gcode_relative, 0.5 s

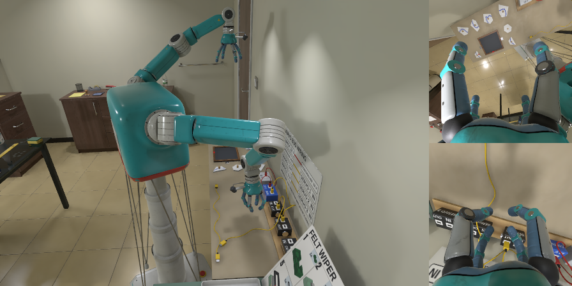R 352 -315 106, 1 -16 -99, 82 57 -9, 40, tips 0 -26 123, 26 0 123, 0 27 123, -26 0 123. L 530 218 651, 0 0 -100, 0 -100 0, 126, tips 0 73 123, 73 0 123, 0 -73 123, -73 0 123. Base. Camera -162 -1034 868, 38 81 -45, 90 -44 -4

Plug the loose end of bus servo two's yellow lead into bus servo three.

T1 G91 G1 X-48.0 Y-7.5 Z2.4 A2.7 B18.9 C6.9 S39.7
